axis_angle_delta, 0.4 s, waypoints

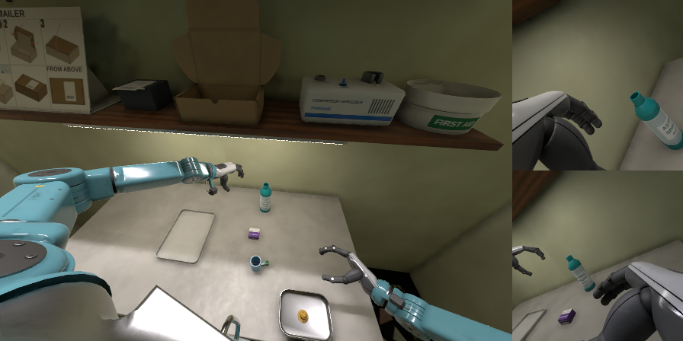R 414 -60 930, -26 93 -28, 96 27 -1, 65, tips 15 6 124, 21 87 126, 4 87 125. L 539 351 1015, 30 -8 -95, -92 25 -31, 67, tips 15 -6 124, 21 -87 125, 4 -88 125. Base. Camera 106 37 1514, 69 34 -64, 44 -90 0

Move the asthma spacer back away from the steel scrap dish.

done
